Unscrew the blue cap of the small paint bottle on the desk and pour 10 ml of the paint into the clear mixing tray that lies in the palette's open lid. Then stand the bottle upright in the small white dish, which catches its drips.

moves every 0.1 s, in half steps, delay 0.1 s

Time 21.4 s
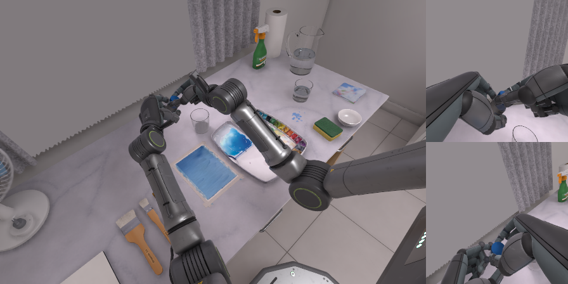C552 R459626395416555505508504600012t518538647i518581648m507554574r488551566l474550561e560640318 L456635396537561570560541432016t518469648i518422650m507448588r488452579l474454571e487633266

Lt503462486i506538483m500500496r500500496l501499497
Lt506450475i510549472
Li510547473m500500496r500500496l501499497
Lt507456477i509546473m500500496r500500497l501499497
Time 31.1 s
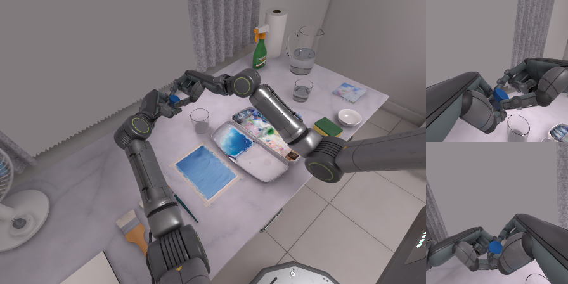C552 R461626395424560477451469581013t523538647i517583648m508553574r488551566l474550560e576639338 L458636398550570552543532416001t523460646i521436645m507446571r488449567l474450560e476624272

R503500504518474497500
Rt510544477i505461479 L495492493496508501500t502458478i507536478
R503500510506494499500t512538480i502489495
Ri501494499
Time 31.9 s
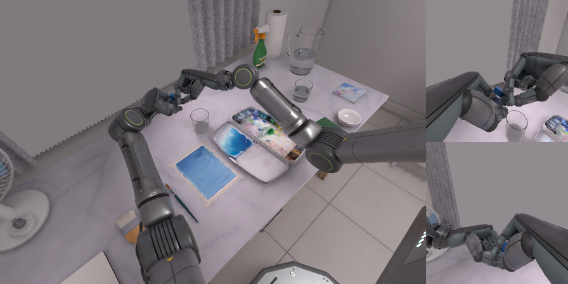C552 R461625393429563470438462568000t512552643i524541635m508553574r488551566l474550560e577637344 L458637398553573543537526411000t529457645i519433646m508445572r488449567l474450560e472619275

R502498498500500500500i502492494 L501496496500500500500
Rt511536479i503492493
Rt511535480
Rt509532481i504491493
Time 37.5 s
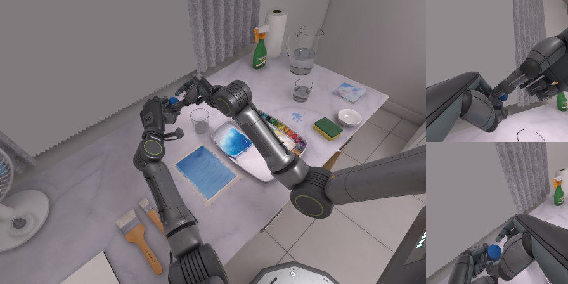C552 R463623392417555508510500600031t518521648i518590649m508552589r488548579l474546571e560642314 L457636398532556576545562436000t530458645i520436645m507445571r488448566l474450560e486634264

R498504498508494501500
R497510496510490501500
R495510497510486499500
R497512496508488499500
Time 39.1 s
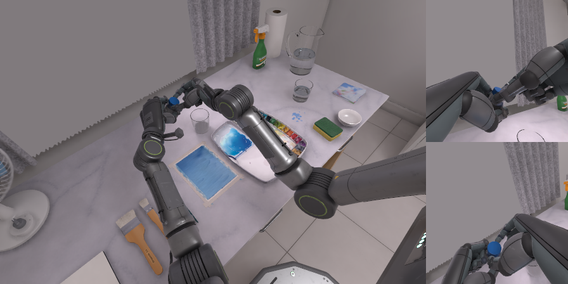C552 R461626392416554505501492600018t519533648i518586649m508552589r488548579l474546571e563643314 L457636398532556576545562436000t530458645i520436645m507445571r488448566l474450560e486634264

Rt499500500
Rt501518494i502481496m500500498r500500498l501500498
Rt504537485i505463487m500500496r500500496l501500497
Rt507549474i508451477
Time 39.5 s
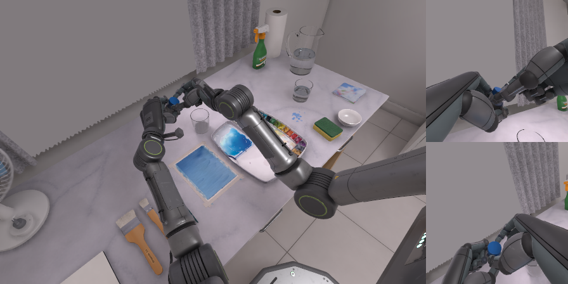C552 R461626392416554505501492600014t518536648i518584649m508552588r488548578l475546570e563643314 L457636398532556576545562436000t531458645i520436645m507445571r488448566l474450560e486634264

Rt506547475m500500496r500500496l501501497
Rt506548475i508452477m500500496r500500497l501501497
Rt506546476m500500496r500500497
Ri509451477m500500496r500501497l500500497
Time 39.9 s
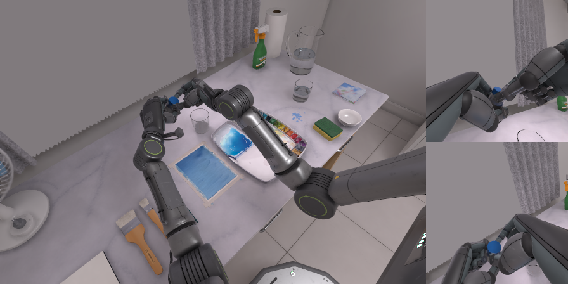C552 R461626392416554505501492600011t519539647i518584648m508552582r488548573l475547566e563643314 L456636398532556576545562436000t531458645i520436645m507445571r488448566l474450560e486634264

hold
Rm500500496r500501497l500500497
hold
R500496498504492499500t505546476m500501497r500501497l500501498 L501496496500502500500
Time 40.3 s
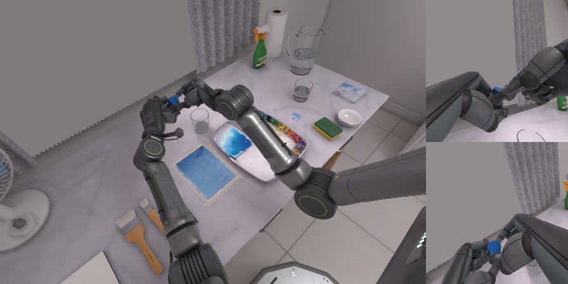C552 R461626392416554505501492600012t519538647i517584648m508552578r488548570l475547563e563643314 L457636398532556576545561435000t531458645i520436645m507445571r488448566l474450560e486634264

R500496500512480498500 L501496496496506501500
R500496500518470499500 L501496496494512501500t496460479i507532481m500501503
R500498502524462499500m500501498r499502498l500501499 L504498497492514501500
R500498502520466499500 L504498497492514501500
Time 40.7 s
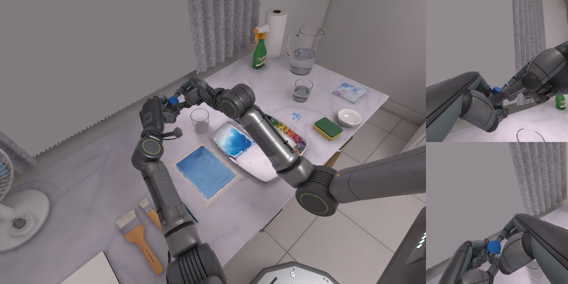C552 R461626392416555500491486599012t520538647i517584648m508553576r488549568l474548562e567644318 L457636397535558574543560433000t531457645i520436645m507445571r488448566l474450560e484633265

hold
hold
Rt498546475
L502498498
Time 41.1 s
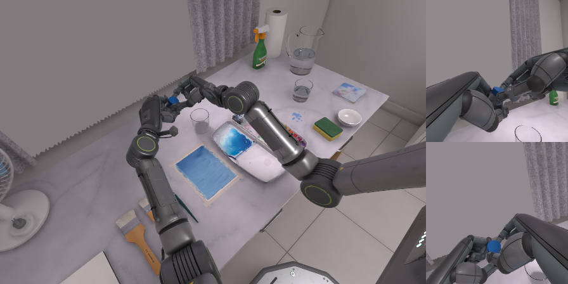C552 R461626392417556494480479596012t525538647i517583648m508554574r488551567l474549561e570644322 L457636397538560571540558429000t532457644i520436645m507446571r488448566l474450560e482632265

hold
R500496498502496500500t496546476i509451477
R500496500508486499500 L502498498496506503500
R500494502514476498500 L502498498494510503500t494460479
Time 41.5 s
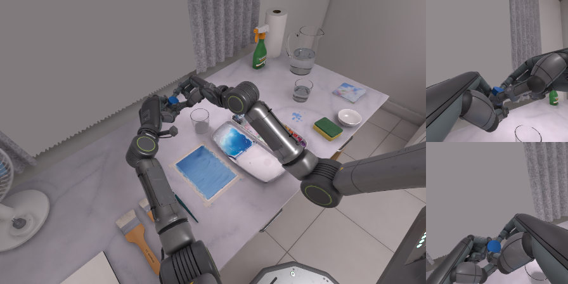C552 R461626392417556494479479596012t524539647i517584648m508554574r488551567l474549561e570644322 L457636397538560571540558429000t532457644i520436645m507446571r488448566l474450560e482632265

R500496502520468497500 L504498497492514503500
R501496504520466499500 L504498497492516501500
R500496502516472500500t494546476i509450477
R500494500
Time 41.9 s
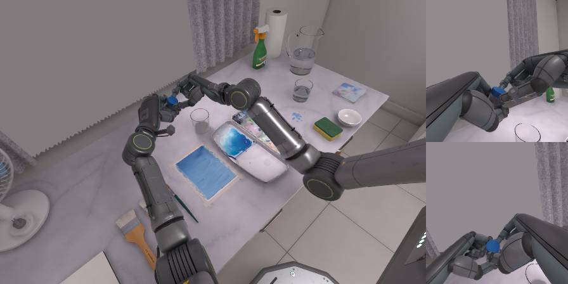C552 R462627393419558487465471589011t523539647i517583648m508554574r488551567l474549561e574643329 L456636397541562567536556425000t532457645i520437645m507445571r488448566l474450560e478630267

hold
Ri509452476 L508500497498504502500
Rt511521489i506465481 Lt496458479i506533479
Ri506466481l500501500
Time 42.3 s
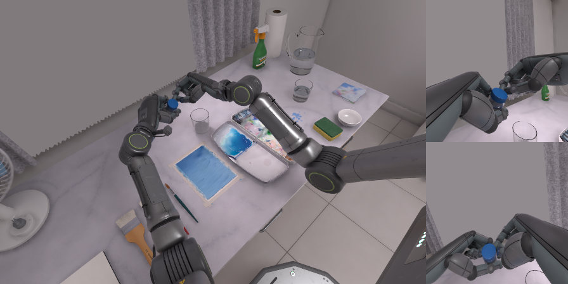C552 R462626394420558485461468586000t511565637i521567645m508554574r488551567l474549561e575643331 L457636396543562565534556424000t529460645i521438645m507445571r488448566l474450560e478630266

Rt507476511i497514504m500499504r500499502l501499502
Rt506480510m499498514r500497512l501497510
Rt507485509
Rt507489507 Li506531480
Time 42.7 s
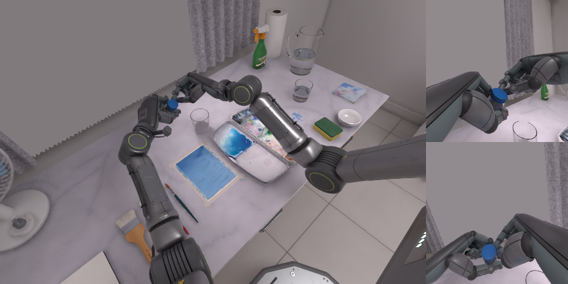C552 R462626394420558485461468586000t511559642i518577648m507552582r488548573l474547566e575643331 L457637396543563565533556424000t528461645i522439644m507446571r488448566l474450560e477630266

R502498498500500500500t507491506i500502501 L502496498500500500500
Rt508496502i501491498
Rt510515492i505471490m500500498r500501497l501501498 L502498498
Rt511533479i508455478m500500496r500500496l501500497
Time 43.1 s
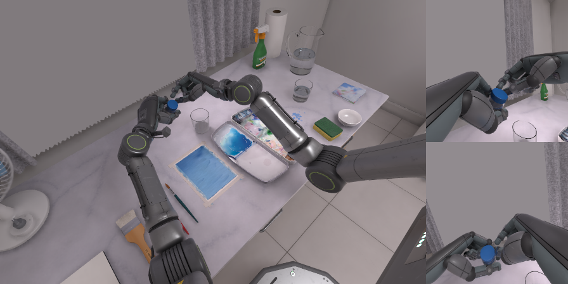C552 R462626394420558485461468586000t513559644i519577648m507552588r488548578l474546571e576643332 L457637395544562565533556424000t528461645i521439644m507445571r488448566l474450560e477630266

Rt510535477i507460478l501501497
Rt510531479i506464479m500500496r500500497l501501497 Lt498458479
Rt511528483i505468483m501500496r500500497l501501497
R501496496t506487507i498510503m500499504r500500504l500499504
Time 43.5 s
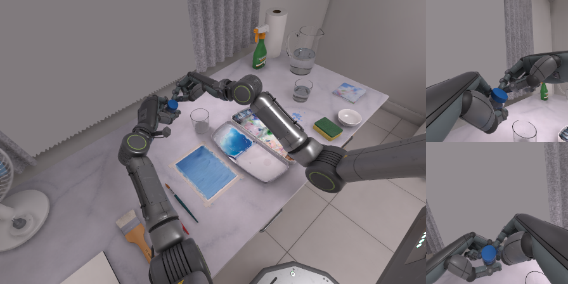C552 R462626394420558485461468586000t512563641i520569646m507553584r488548574l475548567e576643331 L457637396544562565533556424000t529460645i521439644m507445571r488448566l474450560e477630266

R506490497t507497503i500497500m500500502r500500502l500500502
R511480494t506493503i499499500m500500502r500500502l500500502
R515472492t505477504i499507500m500500502r500500502l500500501
R517464490500502498500t505464505i498519502 L502496500498498500500
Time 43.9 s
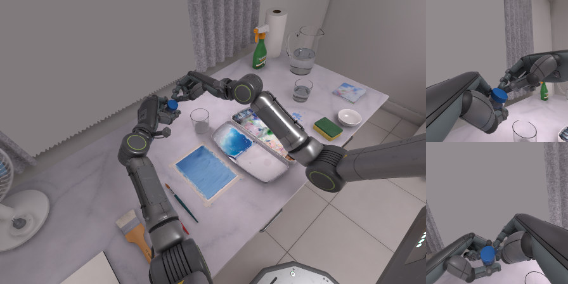C552 R463625394420558485461468586000t513560644i520572648m507553586r488548576l475547569e576642332 L457637395544562565533556424000t529460645i521439644m507446571r488448566l474450560e477630266

R516460486497506496500t505460505i498522502 L500496502496494503500
R512462484490516487500t502470502i499515501m500500501l500500501 L501496504494490503500
R508464487482530476500t500486500 L498496502491486505500
R505466493475542467500t500495499 L501496504489480506500
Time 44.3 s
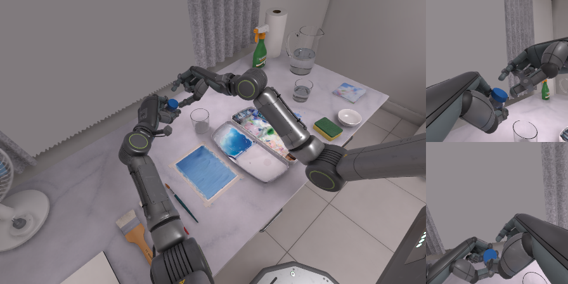C552 R465619392421560487464472589036t518519649i518594650m507552588r488548578l474547570e573642331 L457637396541564565535555424000t529460645i521439644m507445571r488448566l474450560e479630266

R502470498472552462500 L499494504485476506500
R498476502470556458500 L499494506485474506500
R498478502470556458500 L499494506485476506500
R498482500474550461500 L499496504489480506500
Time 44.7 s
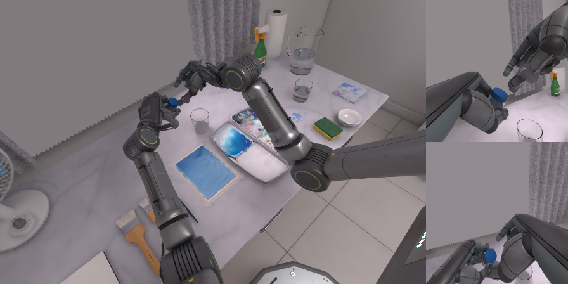C552 R466615393433574496485491599039t518516648i518594649m507552588r488548578l474547571e557634330 L456637397531570564543550425000t529460645i521439644m507445571r488448566l474450560e484631268

R498484500479540469500 L498494502491484505500
R500490498487526478500
R500492498
hold
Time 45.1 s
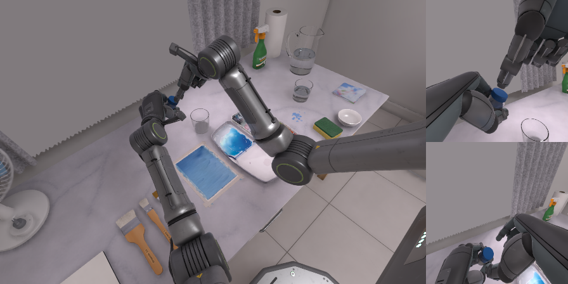C552 R466614393446584500506503600039t518516648i518594649m507552588r488548578l474547571e547626331 L455636398524574563548547426000t529460645i521439644m507445571r488448566l474450560e487631269

R502496498500502498500 L502498500
R502498498
hold
Ri500501500
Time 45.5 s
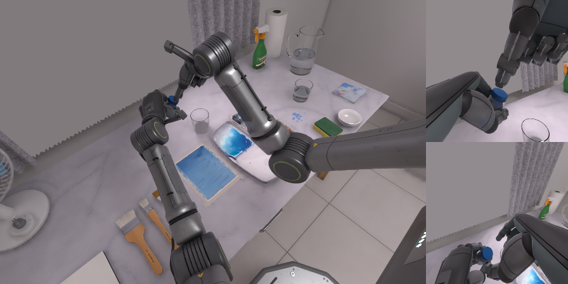C552 R466614393447585501507504600039t518516648i518594649m507552588r488548578l474547571e546626331 L455637398524574563548547426000t529460645i521439644m507445571r488448566l474450560e487631269

Rt500497501i501506501m500500506
Rt500487502i504516502m499507529
Rt500478501i506520501m498534553
Rt500476498i506518498m501562551
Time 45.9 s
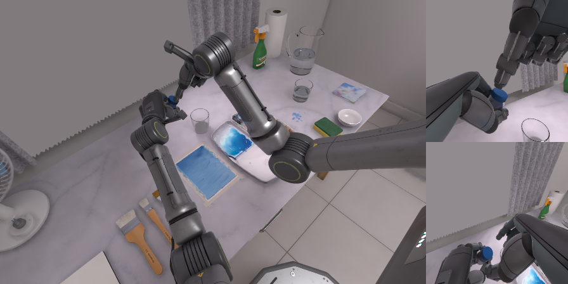C552 R466614393447585501507504600054t518508649i523608651m504552606r488548578l474547571e546626331 L455637398524574563548547426000t529460645i521439644m507445571r488448566l474450560e487631270

Rt500483497i503511497m504560532
Rm500537508
Ri503505499m500519500
Rm499511500
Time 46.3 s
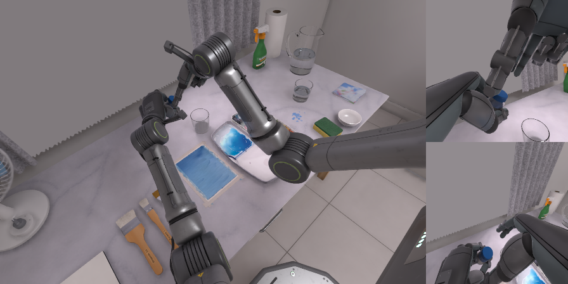C552 R466614393447585501507504600114t518487647i528624648m508616649r488548578l474547571e546626331 L455637398524574563548547426000t529460645i521439644m507445571r488448566l474450560e487631270

hold
hold
Li507530481
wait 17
R500498500t500505501i500497501m500499500
R500500502498498498500t500509501i500493501m500496500
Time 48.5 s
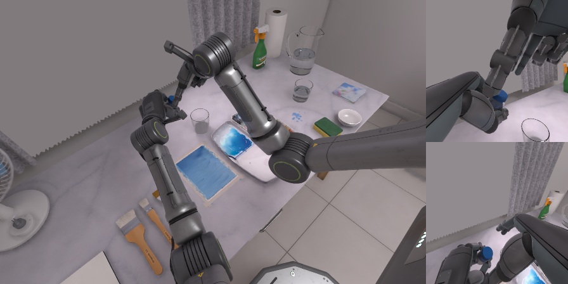C552 R466614393447585501507504600114t518487647i528624648m507625649r488548578l474547571e546626331 L455637398524574563548547426000t529460645i520439644m507445571r488448566l474450560e487631270

R498502502t500511501i500490501m500492500
R498504502496498499500t500511500i500489500m500490500
R496504503496498501500t500511500i500490500m500489500
R496504503496498501500t500511500i500490500m500489500
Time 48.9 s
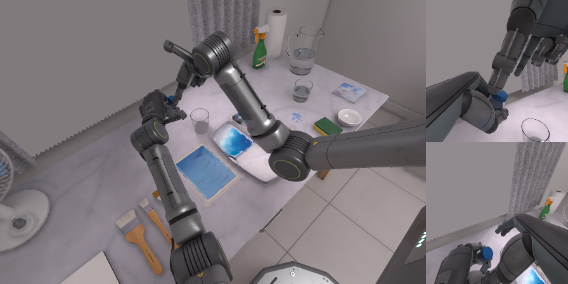C552 R466615394448585499507505600095t518500648i528612650m507615649r488548578l474547571e547625332 L455637398524574563548547426000t529460645i520439644m507445571r488448566l474450560e487631270

R496506503t500511500i500490500m500489500
R496506501498498500500t500511500i500490500m500489500
R496508501498498498500t500511500i500490500m500489500
R496508501496498499500t500503500i500496500m500489500
